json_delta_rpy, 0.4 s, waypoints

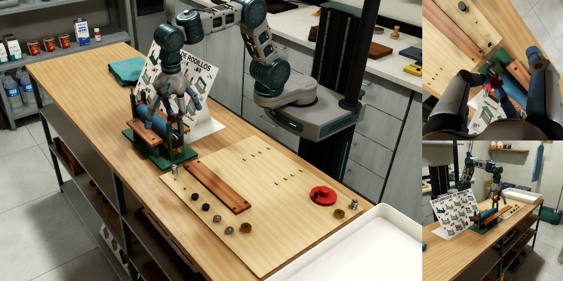R 630 -17 186, 0 0 -100, 2 -100 0, 19, tips 0 -19 156, 97 0 156, 0 19 157, -97 0 156. Base. Camera 1209 986 875, -48 -67 -56, -81 59 0

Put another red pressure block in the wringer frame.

{"arm": {"position": {"x": 0.2, "y": -0.1, "z": -9.7}, "grip": 0.02, "thumb": {"thumb_x": 0.0, "thumb_y": 16.2, "thumb_z": -8.2}, "index": {"index_x": -0.1, "index_y": 0.0, "index_z": 0.0}, "middle": {"middle_x": 0.0, "middle_y": -28.7, "middle_z": -17.9}, "ring": {"ring_x": -0.1, "ring_y": 0.0, "ring_z": -0.1}}}
